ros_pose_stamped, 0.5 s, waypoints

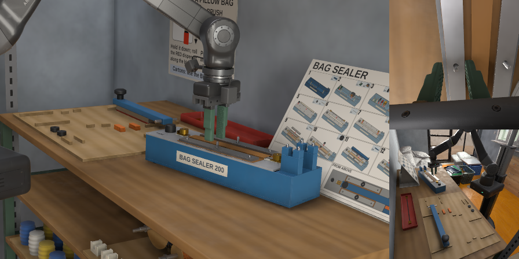R 475 -389 111, 0 0 -100, 100 -2 0, 29. Base. Camera -607 -1275 461, 73 64 -24, 67 -75 4
pose: {position: {x: 0.4753, y: -0.3894, z: 0.1109}, orientation: {x: -0.714, y: -0.700, z: 0.001, w: 0.000}}
gripper: {position: 0.0285}
base: {forward: 0.0000, left: 0.0000, turn_left: 0.000}

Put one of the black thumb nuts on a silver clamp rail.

pose: {position: {x: 0.4648, y: -0.2252, z: 0.1280}, orientation: {x: -0.501, y: -0.866, z: 0.001, w: -0.001}}
gripper: {position: 0.0345}
base: {forward: 0.0001, left: 0.0000, turn_left: 0.000}
